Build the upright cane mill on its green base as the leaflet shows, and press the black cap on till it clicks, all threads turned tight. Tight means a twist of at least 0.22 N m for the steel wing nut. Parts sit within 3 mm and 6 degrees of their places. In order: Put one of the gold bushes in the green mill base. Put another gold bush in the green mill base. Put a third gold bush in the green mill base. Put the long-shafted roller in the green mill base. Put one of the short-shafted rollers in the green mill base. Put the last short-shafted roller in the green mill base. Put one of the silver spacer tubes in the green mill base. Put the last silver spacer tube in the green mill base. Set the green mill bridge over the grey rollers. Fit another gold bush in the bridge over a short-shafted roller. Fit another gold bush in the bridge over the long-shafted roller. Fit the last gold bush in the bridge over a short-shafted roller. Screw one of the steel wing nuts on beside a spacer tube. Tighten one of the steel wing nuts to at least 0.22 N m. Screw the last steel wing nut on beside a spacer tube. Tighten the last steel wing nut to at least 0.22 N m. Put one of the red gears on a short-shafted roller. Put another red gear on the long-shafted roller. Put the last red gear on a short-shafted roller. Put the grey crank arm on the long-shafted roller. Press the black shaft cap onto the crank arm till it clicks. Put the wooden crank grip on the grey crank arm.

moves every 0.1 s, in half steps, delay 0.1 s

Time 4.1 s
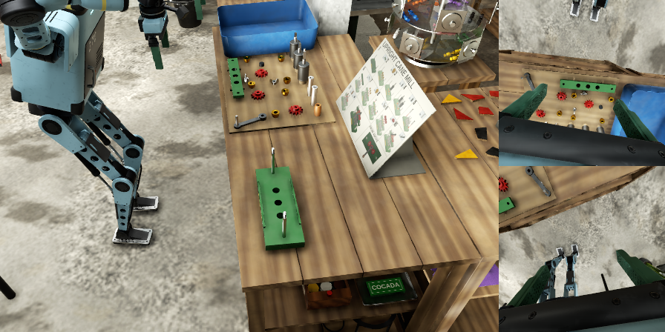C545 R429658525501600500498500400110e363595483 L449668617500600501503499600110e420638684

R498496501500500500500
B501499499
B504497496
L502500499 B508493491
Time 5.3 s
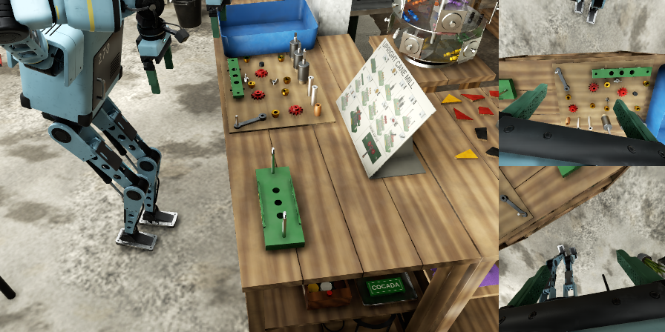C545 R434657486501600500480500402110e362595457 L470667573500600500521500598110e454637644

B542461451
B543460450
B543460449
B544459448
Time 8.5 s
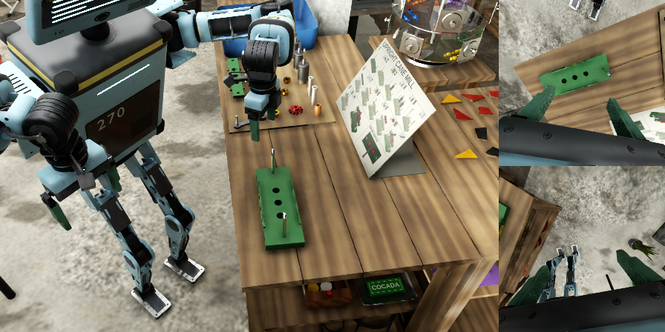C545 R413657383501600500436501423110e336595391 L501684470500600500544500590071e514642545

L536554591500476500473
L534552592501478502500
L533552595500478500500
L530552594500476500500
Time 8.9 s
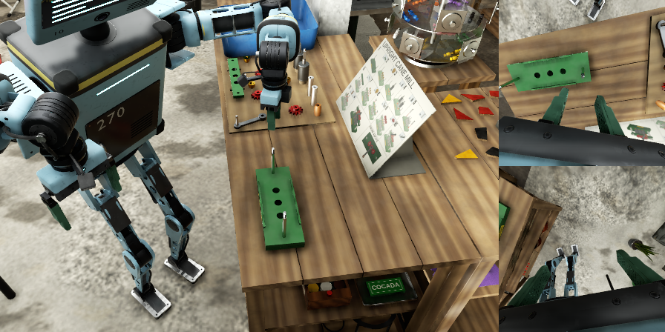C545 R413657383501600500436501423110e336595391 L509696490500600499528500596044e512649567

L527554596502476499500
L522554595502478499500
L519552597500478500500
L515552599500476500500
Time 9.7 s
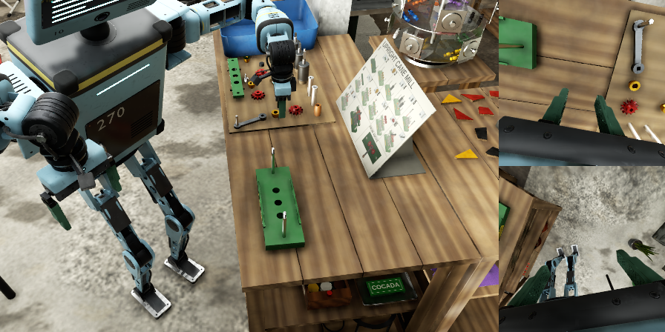C545 R413657383501600500436501423110e336595391 L516719532500600500493500600044e492653605

L498554600500476500500
L495552599500478500500
L494552600500478500500
L494552596500480500500e442488540
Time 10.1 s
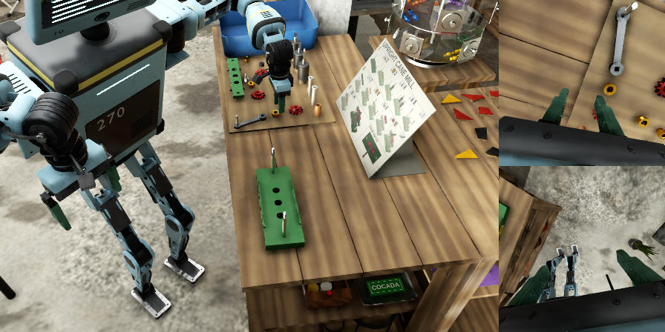C545 R413657383501600500436501423110e336595391 L515730553500600499476501597044e478650617

L493544580502482499500
L496530557502486499500
L497516532
L501504511500498500500
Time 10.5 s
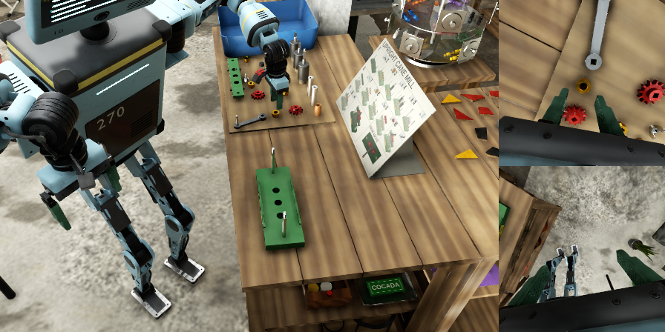C545 R413657383501600500436500423110e336595391 L514737566500600500467500594044e471648621

hold
hold
L496522495
L494546492
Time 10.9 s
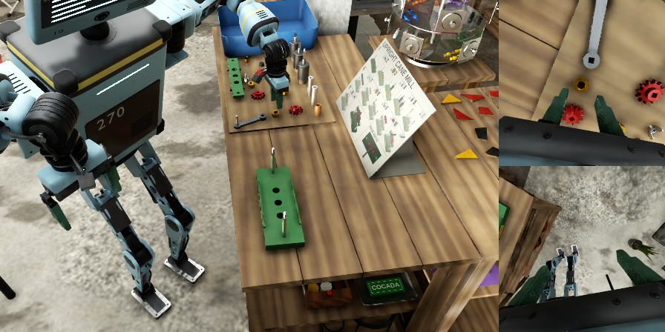C545 R412657383501600500436500423110e336595391 L513739566500600500467500594044e472648621

L495552494
L498542496
L497524499
L500508500
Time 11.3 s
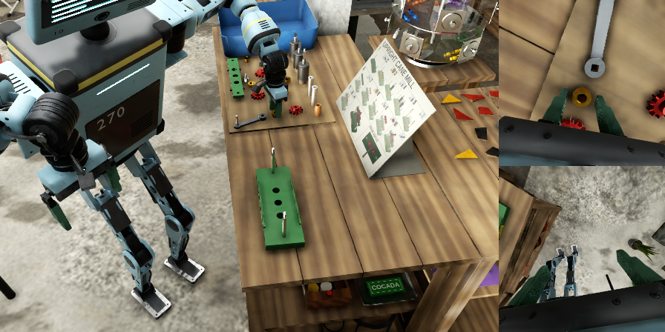C545 R413657383501600500436500423110e336595391 L513748565500600500467500594044e476650618

hold
hold
L500500500500500500460
L500500500500500500460
L500500500500500500460
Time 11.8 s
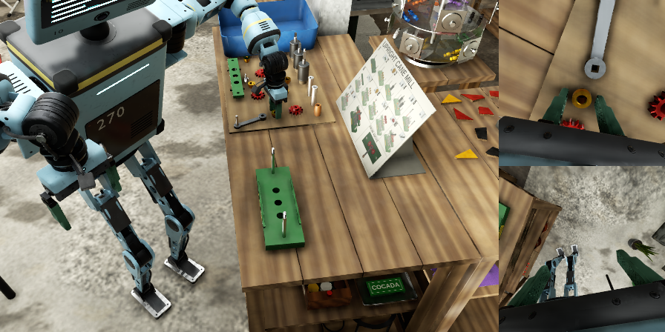C545 R413657383501600500436500423110e336595391 L513748565500600500467500594033e476650618

hold
hold
hold
L501472493
L503444479500502500500
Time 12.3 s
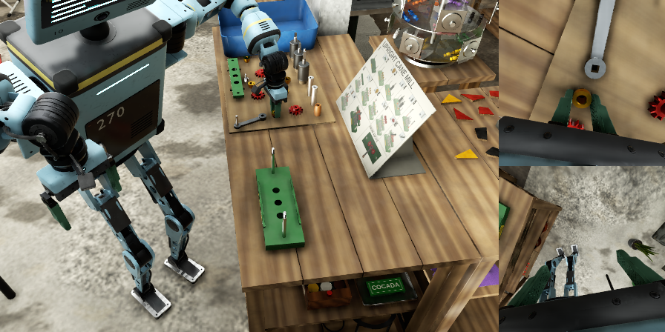C545 R413657383501600500436500423110e336595391 L513746565500600500467500594029e475649619

L510438447500504500500
L517448417500506500500
L521454402500506500500
L521454398500506500500
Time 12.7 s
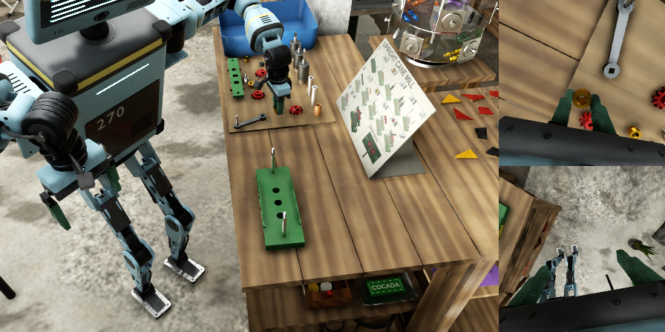C545 R413657383501600500436500423110e336595391 L516734550500600500470500595029e482651614

L517454399500506500500
L513456399498508501500
L510456398498508501500
L507456397500506500500e560506421
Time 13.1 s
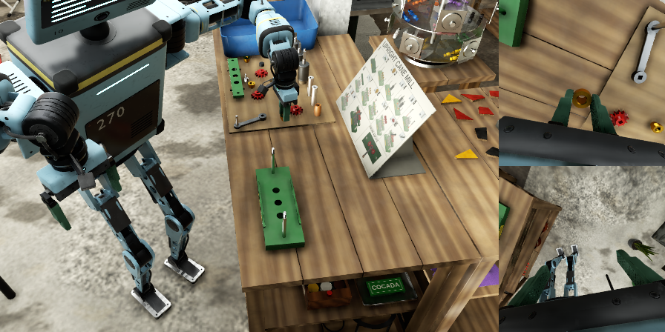C545 R413657383501600500436500423110e336595391 L519724528500600500475500597029e495655601

L506456398500506500500e557496418
L503456397500508500500
L498456400500508500500
L494454397498506501500
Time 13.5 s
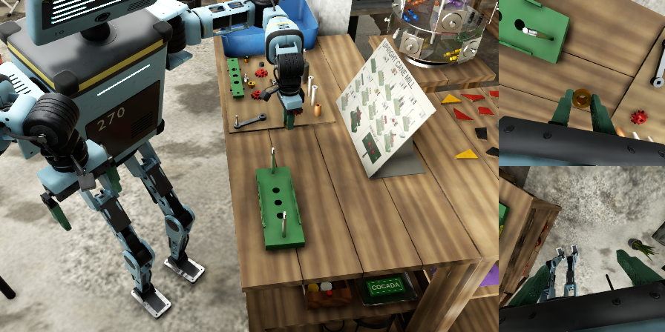C545 R413657383501600500436500423110e336595391 L520715506500600500480500598029e507654582

L491458396498506501500
L490466397500508500500
L486488398500508500500
L482516400499506498500
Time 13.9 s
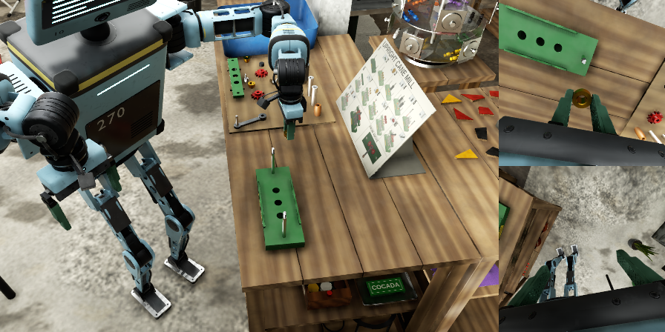C545 R413657383501600500436500423110e336595391 L517708484499600500485500599029e513653561

L479544408499506498500
L478564415500506500500
L478574420498506501500e495530418
L480572423497506499500
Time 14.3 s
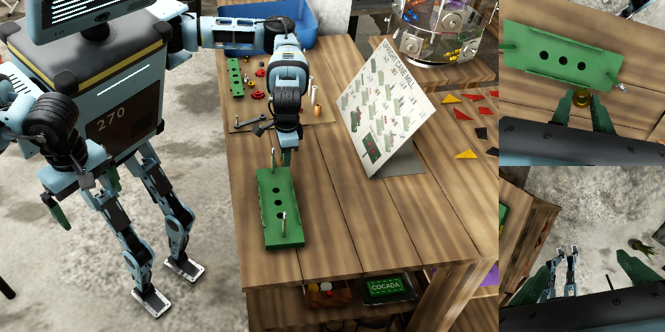C545 R413657383501600500436500423110e336595391 L513720465499600500490500599029e514659542

L484560437
L488546455500504500500
L494524477500502500500
hold
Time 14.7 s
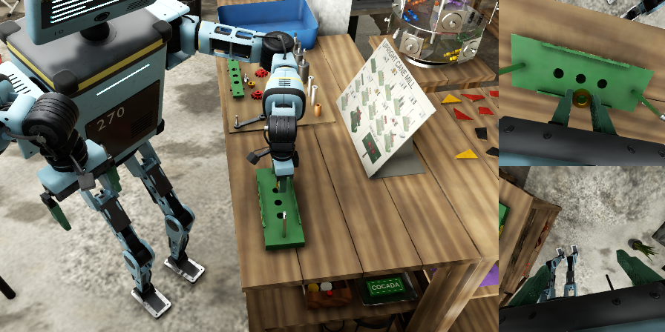C545 R413657383501600500436500423110e336595391 L510730455500600500492500600029e512663531

hold
hold
L497520499
L493538499
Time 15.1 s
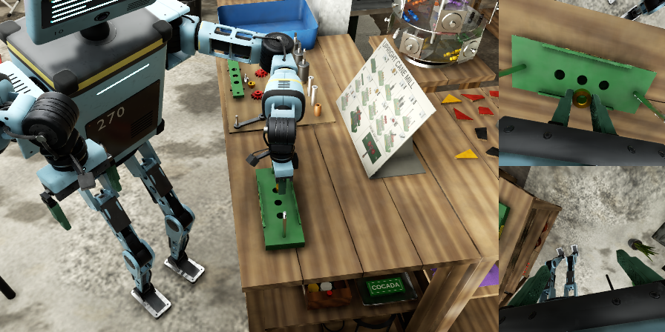C545 R413657383501600500436500423110e336595391 L510731455500600500492500600029e512664531

L491548500
L493544499
L496542500501500497500
L497534499
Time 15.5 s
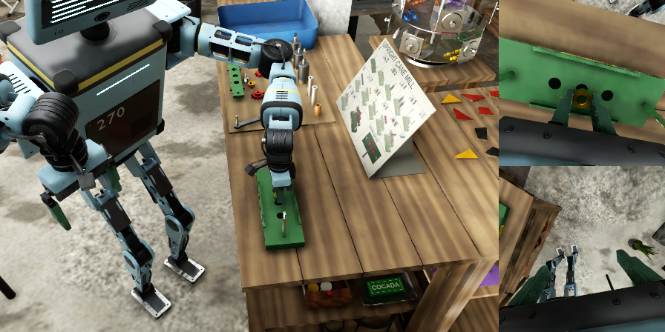C545 R413657383501600500436500423110e336595391 L508741454501600500492500600029e510669530

L497526499500500500500
L498520501
L501512502
hold
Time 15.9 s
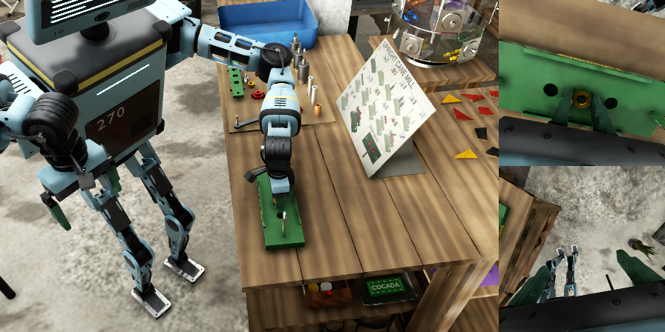C545 R412657383501600500436500423110e336595391 L508745454500600500492500600029e510671529

hold
hold
L501504502500500500515
hold
hold
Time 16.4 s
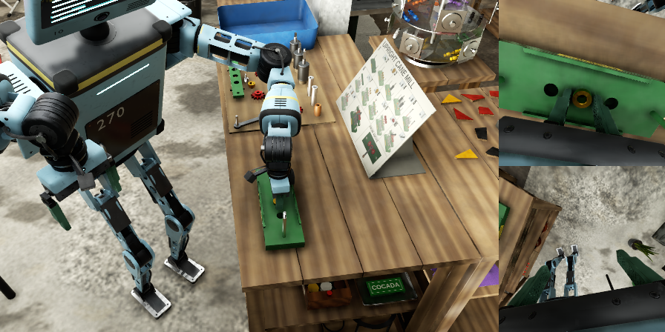C545 R412657383501600500436500423110e336595391 L508745454500600500492500600043e510671529

hold
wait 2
L500488504
L501460506
L502428514500498500500
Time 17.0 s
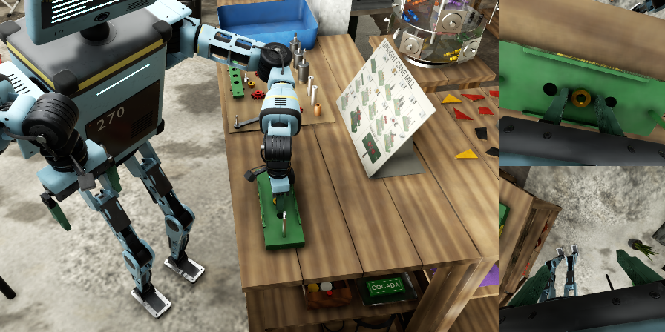C545 R413657383501600500436500423110e336595391 L508742455500600500492500600044e510669530

L504410533500496500500
L504404551500496500500
L505404559500494500500
L508414569501492502500e509452571
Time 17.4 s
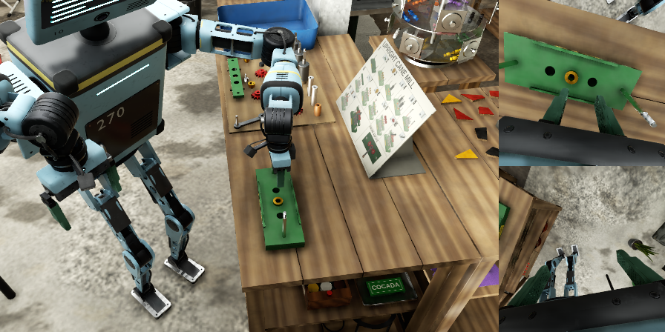C545 R413657383501600500436500423110e336595391 L509722464501600500489500599044e514660541

L509428582501492502500
L510450597500492500500
L512478607502490499500
L514498610503488501500
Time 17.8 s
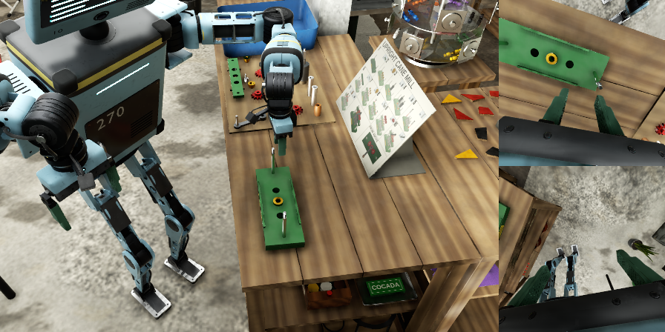C545 R413657383501600500436501423110e336595391 L511711484501600500482501598044e513654562

L512510611501488502500
L512518611501490502500
L512524611500490500500
L513530609500488500500
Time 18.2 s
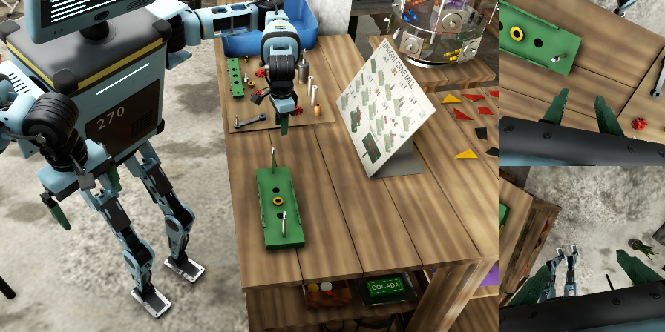C545 R413657383501600500436501423110e336595391 L514714508501600500474501597044e506655585

L512532607500488500500
L512532607501490502500
L512532607502490499500
L513532609502488499500
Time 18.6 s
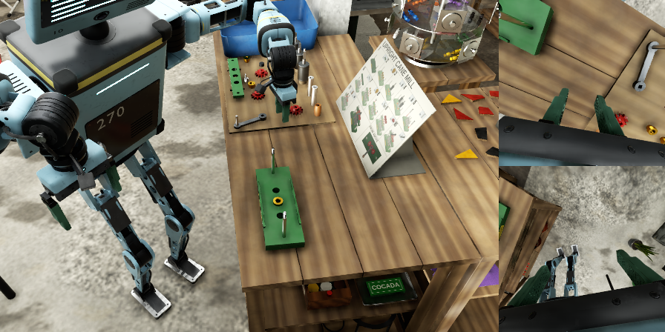C545 R413657383501600500436501423110e336595391 L517721531500600500466500594044e493653604

L513532609500488500500
L513532609500490500500e434488562
L512532607500490500500e437492549
L512530607500490500500
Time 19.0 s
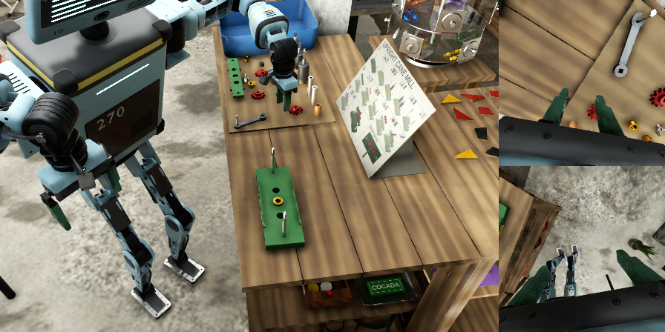C545 R413657383501600500436501423110e336595391 L519728554500600499459501591044e479651616

L513530609502488499500
L510532608502488499500
L512532607500490500500
L512532607500490500500e462496518
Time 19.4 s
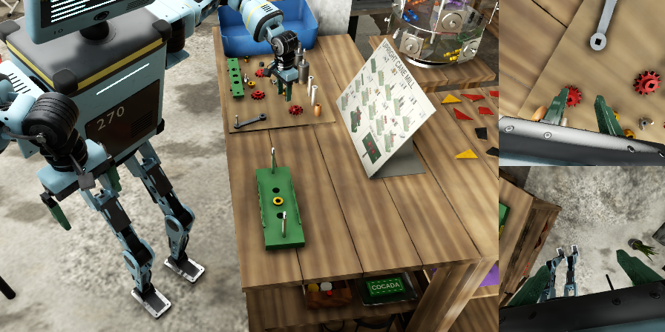C545 R413657383501600500436501423110e336595391 L522735577500600500452500587044e468647623

L513530609500490500500e467500515
L510528597500490500500e476500511
L509520577502492499500e485498507
L505516548
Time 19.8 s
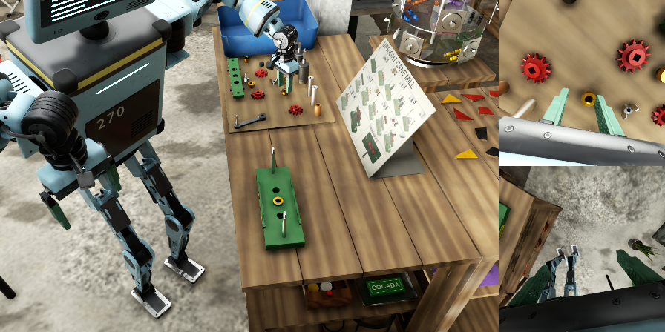C545 R412657383501600500436500423110e336595391 L524741597500600500446500584044e463647625

L503506521500498500500
hold
hold
hold
L501514497
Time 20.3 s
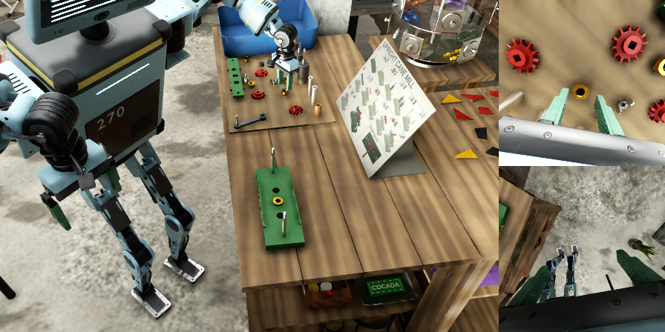C545 R413657383501600500436500423110e336595391 L524741600500600500445500583044e462647625

L503528497502500499500
L504532498
L502526499
L500514500
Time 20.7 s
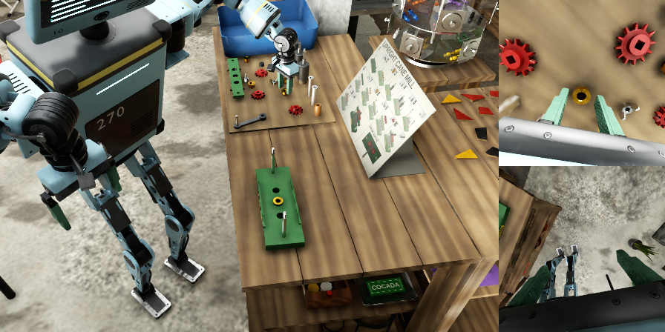C545 R413657383501600500436500423110e336595391 L525747599500600500445500583044e466648624

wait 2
L500500500500500500460
L500500500500500500460
L500500500500500500460
hold
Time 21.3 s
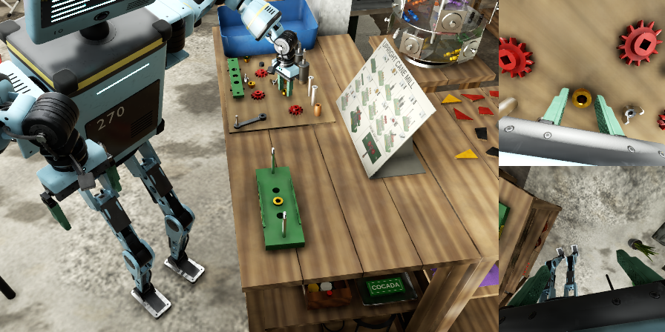C545 R413657383501600500436500423110e336595391 L525748599500600500445500583044e466648624

hold
L500500500500500500469
hold
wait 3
L498474492
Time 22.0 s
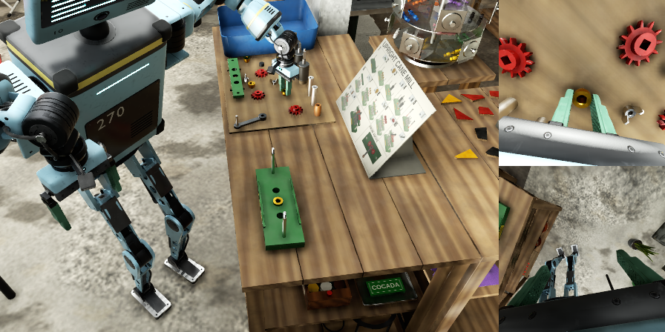C545 R413657383501600500436500423110e336595391 L525748599500600500445500583029e466648624

L497448479500498500500
L493444448500494500500e487498506
L488456417500490500500
L489464399500488500500
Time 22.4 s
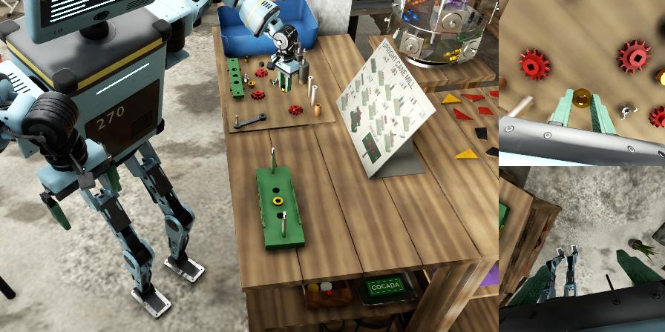C545 R412657383501600500436500423110e336594391 L523737589501600500441500581029e464647625

L487468396501488502500
L488468398498488501500
L486468398498488501500
L485468397498488501500e544520475
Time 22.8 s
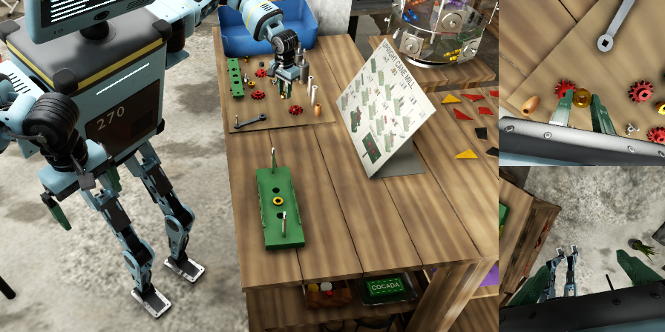C545 R413657383501600500436500423110e336594391 L520730567500600501434500575029e472648621

L486468398500490500500e551520467
L487468400500490500500
L488466398498488501500
L487468396498488501500
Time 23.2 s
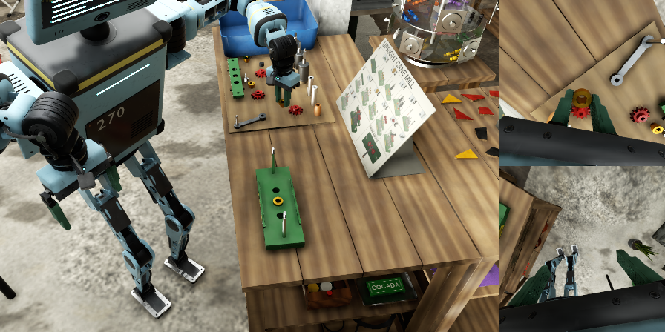C545 R413657383501600500436500423110e336595391 L517723545500600501428500570029e484652613

L486466398500488500500
L486466398500488500500
L486466398500488500500
L486464398498490501500
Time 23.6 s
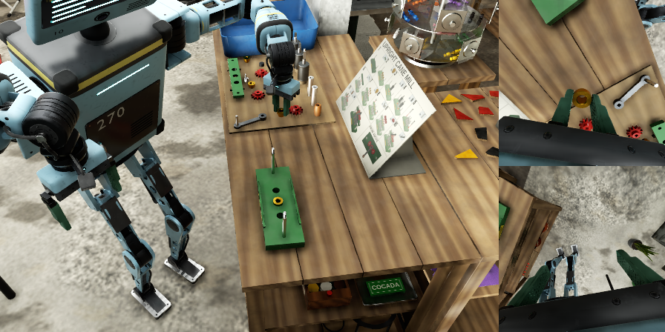C545 R413657383501600500436500423110e336595391 L515716523501600501422500563029e498654598

L487464400498490501500e553496416
L487466400500488500500e550492408
L487470396500488500500e546492399
L487480396498488501500
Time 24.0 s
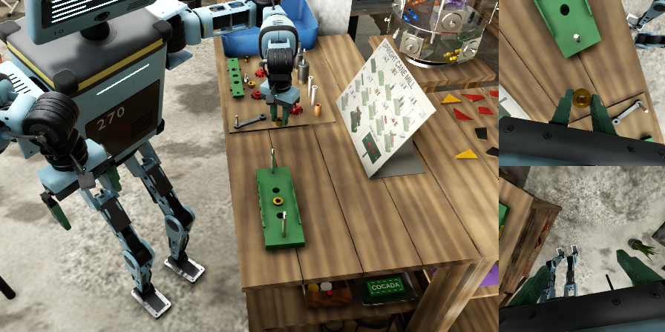C545 R413657383501600500436500423110e336595392 L512709502501600501417500556029e508653579

L487492396498488501500
L486514403500490500500
L487536411500490500500
L491564429500492500500
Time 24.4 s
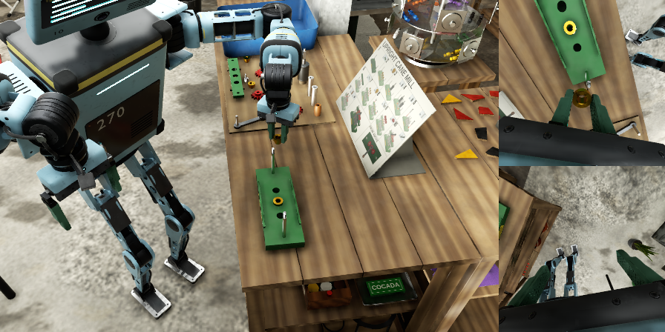C545 R413657383501600500436500423110e336595391 L509711481500600501413499549029e514655557

L494586445499494498500
L495598456497496499500e498540453
L495596460497496499500
L496578469
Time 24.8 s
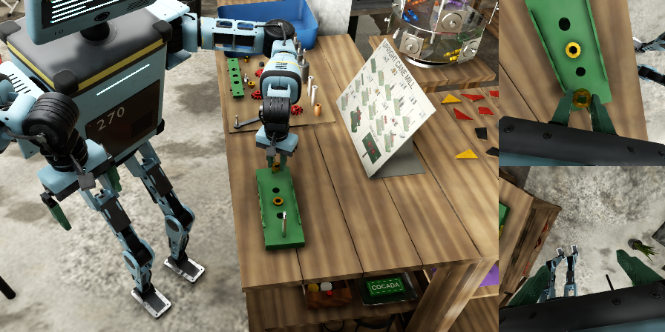C545 R413657383501600500436500423110e336595391 L508731470500600501411500545029e513663546

L498558477500498500500
L499530489
hold
hold
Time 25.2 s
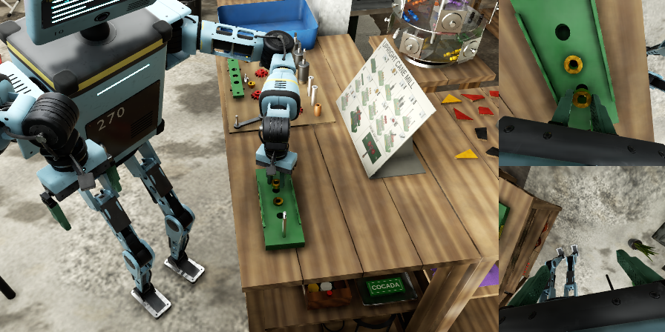C545 R413657383501600500436500423110e336595391 L507738467500600501411500545029e513667542

L500500500
L500502500
L500514500
L500524500
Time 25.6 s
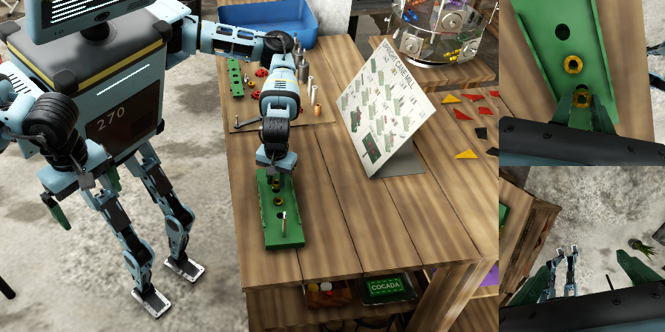C545 R413657383501600500436500423110e336595391 L507739467500600501411500545029e512668542

L500526500
L501518497
L499516498
L500514500
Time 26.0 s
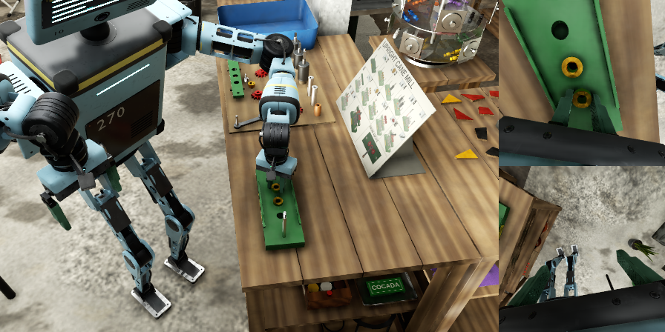C545 R413657383501600500436500423110e336595391 L507744467500600501411500545029e512670541

L500508500
L500502500
hold
hold
L500502500500500500515
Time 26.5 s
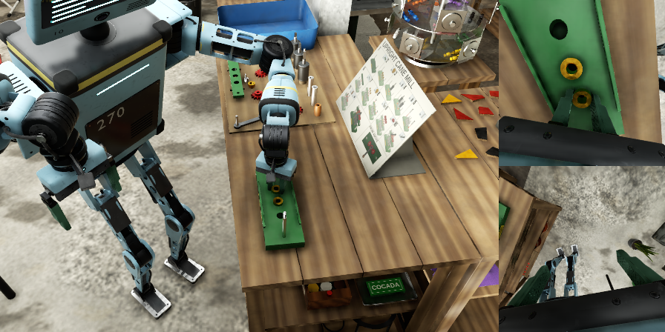C545 R413657383501600500436500423110e336595391 L507745467500600501411500545029e512671541

hold
hold
hold
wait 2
L499486503
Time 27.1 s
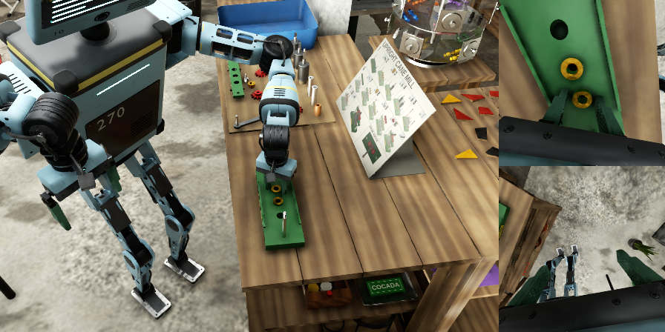C545 R413657383501600500436500423110e336595391 L507745466500600501411500545043e512671541

L499458503500498500500
L502426510500494500500
L506408522500490500500
L509398533500484500500
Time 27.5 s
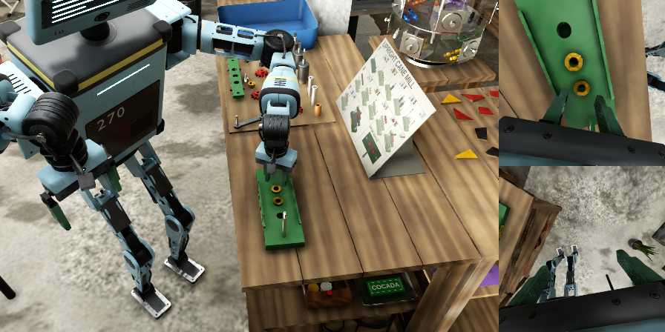C545 R413657383501600500436500423110e336595391 L508732469500600501409500541044e513665545

L509396542500480500500e507446548
L510410555500474500500
L514434568501468502500
L516464577501464502500
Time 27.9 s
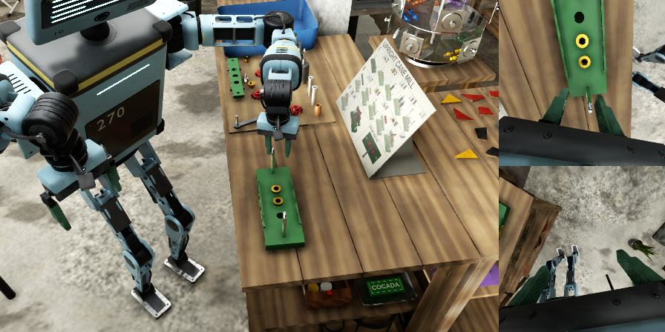C545 R412657383501600500436501423110e336595391 L510713480500600500403500523044e514656558

L515484579500462500500
L511502581502462499500
L511508581502462499500
L511512581501460502500
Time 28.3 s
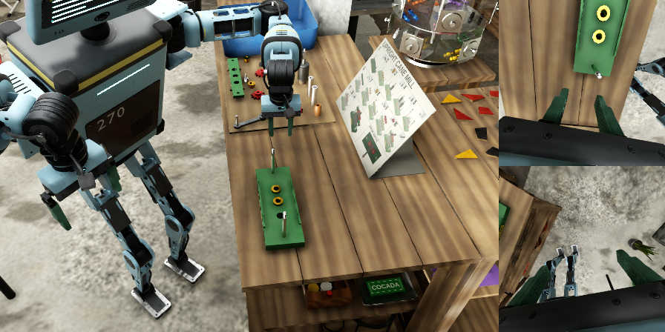C545 R413657383501600500436501423110e336595391 L513712498501600501400501495044e510655575

L511512581500460500500
L509514582500462500500
L507514581500462500500
L505512582500462500500
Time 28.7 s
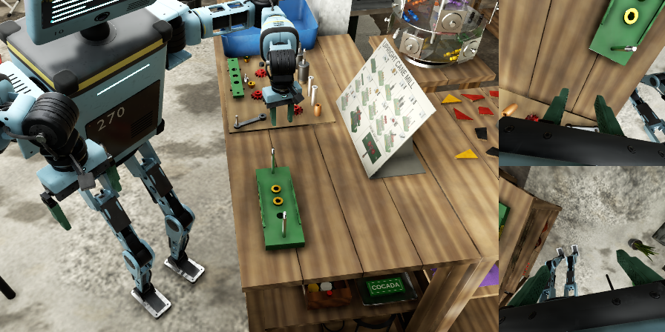C545 R413657383501600500436501423110e336595391 L515714515500600501406501466044e502655591

L502512581500462500500
L501514579500462500500
L499514580500462500500
L498514580501462502500
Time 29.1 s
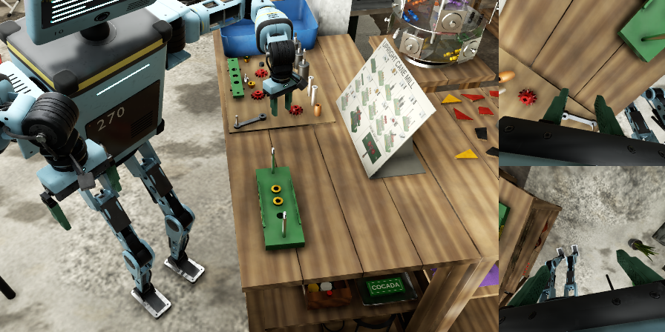C545 R413657383501600500436501423110e336595391 L515717532500600500419501441044e492653605

L499514580500462500500
L499514580500462500500
L499514578500462500500e443492544
L498514580500460500500
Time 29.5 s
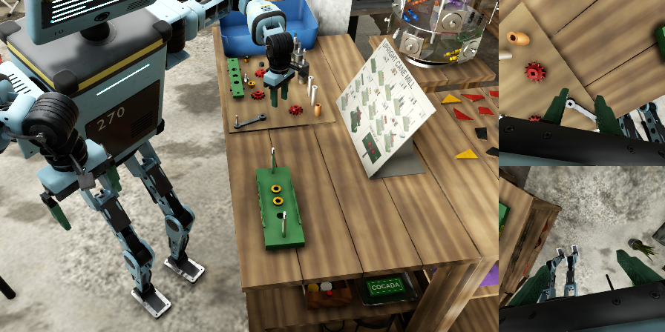C545 R413657383501600500436501423110e336595391 L515720549500600500439500421044e479650616

L499514580500460500500
L498514580500462500500
L495514579500462500500
L492514579500462500500
